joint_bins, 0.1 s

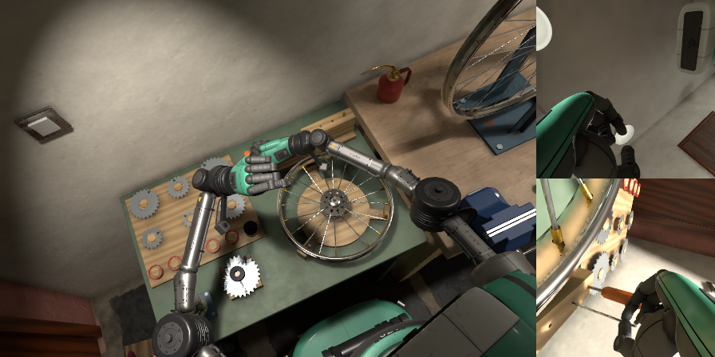R joints 73 7 -81 35 -40 33 32, 711 50 127, 82 30 -50, -34 94 0, 0, tips 18 38 106, 19 51 108, 7 44 72, -10 40 64, -21 39 58. L joints 76 36 -71 75 21 89 68, 429 47 469, -38 -92 5, 33 -18 -93, 6, tips 18 -32 106, 18 -62 108, 6 -43 74, -10 -40 66, -21 -39 60. Torso joints 330. Base. Camera 143 137 1181, 40 -6 -91, -40 -91 -11

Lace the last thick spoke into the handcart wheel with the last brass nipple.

129 129 127 131 127 127 131 0 128 128 128 128 128 128 128 128 127 128 128 127 128 128 128 128 128 128 128 128 128 128 17 128 128 128 128 128 128 128 128 128 128 128 128 128 128 128 128 128 128 128
